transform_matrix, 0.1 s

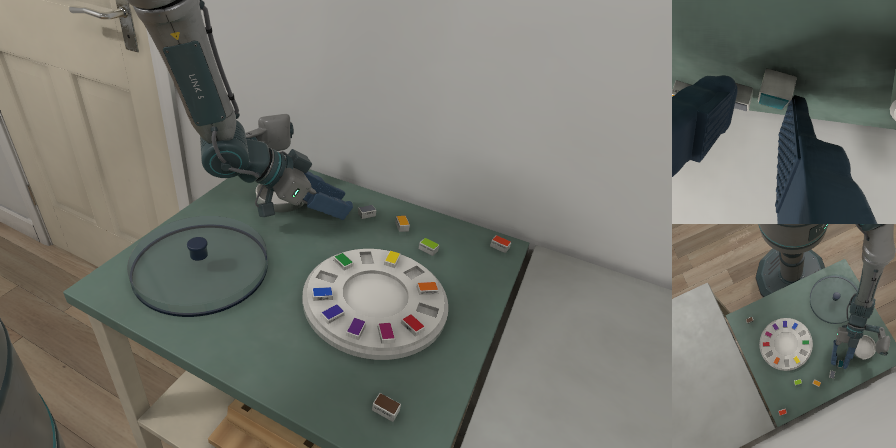R 627 -388 806, 41 -71 -57, 86 50 0, 32. Base. Camera -150 -476 1336, 79 9 -60, 14 -99 4
matrix: -0.287 0.864 0.413 0.627 0.498 0.503 -0.707 -0.388 -0.819 0.002 -0.574 0.806; gripper: 0.032
base: 0.000 0.000 0.000

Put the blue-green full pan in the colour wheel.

matrix: -0.288 0.864 0.413 0.626 0.498 0.503 -0.706 -0.388 -0.818 0.002 -0.576 0.805; gripper: 0.013
